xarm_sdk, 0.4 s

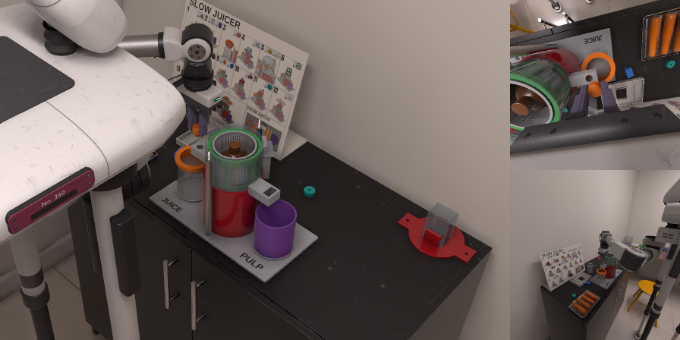R 570 117 213, 0 1 -100, -2 100 1, 22. Base. Camera -380 -844 1267, 58 48 -66, 67 -74 5
arm.set_servo_cartesian([570.2, 116.7, 213.5, 179.6, 0.3, -178.7])
arm.set_gripper_position(174)
base.move(0.0, 0.0, 0.0)

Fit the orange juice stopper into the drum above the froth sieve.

arm.set_servo_cartesian([567.5, 104.5, 198.9, 180.0, 0.1, -178.7])
arm.set_gripper_position(131)
base.move(-0.2, -0.1, 0.0)
